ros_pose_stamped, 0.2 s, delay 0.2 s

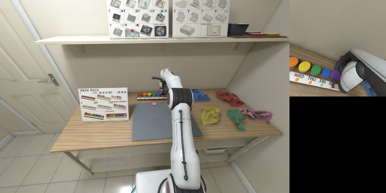R 885 -116 115, 0 0 -100, 95 -31 0, 37, tips 22 36 176, 34 93 178, 9 95 178, -14 60 82, -30 58 75. Base. Camera 28 148 736, 77 -7 -63, -9 -100 0
pose: {position: {x: 0.8853, y: -0.1159, z: 0.1152}, orientation: {x: -0.809, y: -0.587, z: 0.001, w: 0.002}}
gripper: {position: 0.0371}
thumb: {thumb_x: 0.0216, thumb_y: 0.0358, thumb_z: 0.1764}
index: {index_x: 0.0337, index_y: 0.0933, index_z: 0.1780}
middle: {middle_x: 0.0092, middle_y: 0.0951, middle_z: 0.1780}
ring: {ring_x: -0.0139, ring_y: 0.0597, ring_z: 0.0824}
little: {little_x: -0.0304, little_y: 0.0578, little_z: 0.0748}
base: {forward: 0.0000, left: 0.0000, turn_left: 0.000}

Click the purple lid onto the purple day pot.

pose: {position: {x: 0.8973, y: -0.1406, z: 0.0953}, orientation: {x: -0.814, y: -0.580, z: -0.002, w: 0.000}}
gripper: {position: 0.0218}
thumb: {thumb_x: 0.0223, thumb_y: 0.0408, thumb_z: 0.1754}
index: {index_x: 0.0329, index_y: 0.0901, index_z: 0.1768}
middle: {middle_x: 0.0091, middle_y: 0.0922, middle_z: 0.1766}
ring: {ring_x: -0.0140, ring_y: 0.0599, ring_z: 0.0822}
little: {little_x: -0.0305, little_y: 0.0589, little_z: 0.0736}
